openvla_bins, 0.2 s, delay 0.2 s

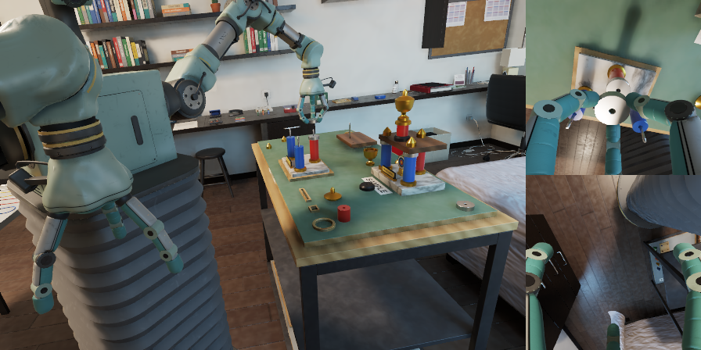R -190 111 398, 10 92 37, 64 -35 69, 142, tips 0 -82 147, 71 41 147, -71 41 147. L 189 -213 1170, 11 92 37, 78 15 -61, 36, tips 0 25 146, 24 -13 146, -23 -13 146. Base. Camera 463, -10 -92 -37

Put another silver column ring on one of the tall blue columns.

128 128 128 128 128 128 255 128 128 128 128 128 128 128 128 128 110 130 141 128 128 128 38 128 128 128 128 128 128 128 128 128 128 128 128
